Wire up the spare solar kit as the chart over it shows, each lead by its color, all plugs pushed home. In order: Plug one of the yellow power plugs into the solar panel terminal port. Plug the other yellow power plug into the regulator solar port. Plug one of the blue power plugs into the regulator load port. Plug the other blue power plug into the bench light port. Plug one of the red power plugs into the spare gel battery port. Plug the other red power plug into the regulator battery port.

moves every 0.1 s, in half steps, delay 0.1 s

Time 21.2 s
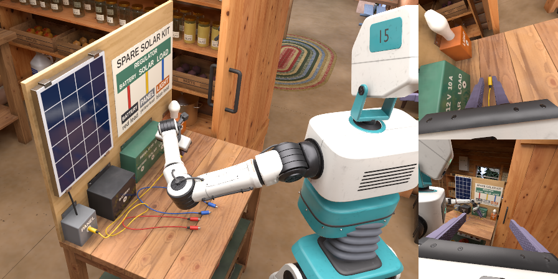C536 R671657554403514518518500598128e740718517 L485757575512582557591513462025e494705463

L500540508
L500526502500498502500
L500512500
hold
hold
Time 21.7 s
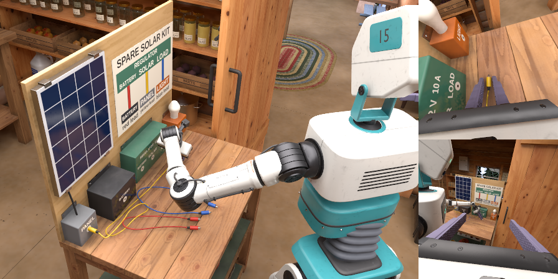C536 R671657554403514518518500598128e740718517 L485765576510582557592514463025e496710465

L500500500500500500475
hold
hold
hold
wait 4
L499480498500496500500
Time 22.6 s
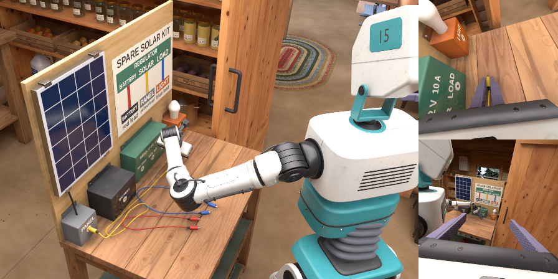C536 R671657554403514518518500598128e740718517 L485765576511582557592514463012e496710465

L497460495500488498500
L493454488499464494500
L490462481498440489500
L485468476498430489500
L481476469501428488500e500498482
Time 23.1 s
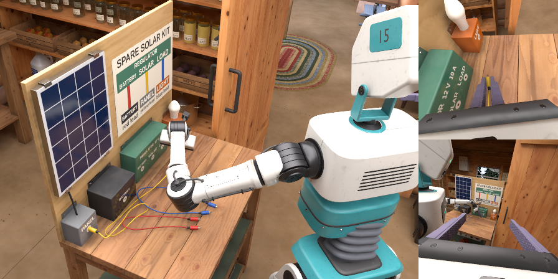C536 R671657554403514518518500598128e740718517 L483754572493582557600508501012e493704459

L478484464503428488500e504506484
L476492464503428488500
L471498465505428489500
L471502467507428489500
L467506472506428491500
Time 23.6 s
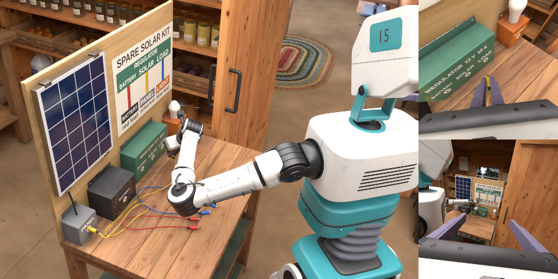C536 R671657554403514518518500598128e740718517 L475752563466582546577497563012e495708457

L464510479506430493500
L465512490507440496500
L470510497507456497500
L479506501502476499500
L487502503
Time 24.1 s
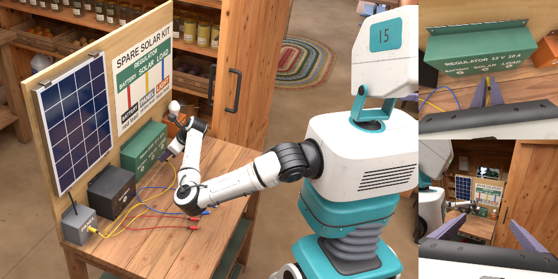C536 R671657554403514518518500598128e740718517 L467754560452582531540490591012e499715465

L493500503
hold
hold
L487500501
L476500505
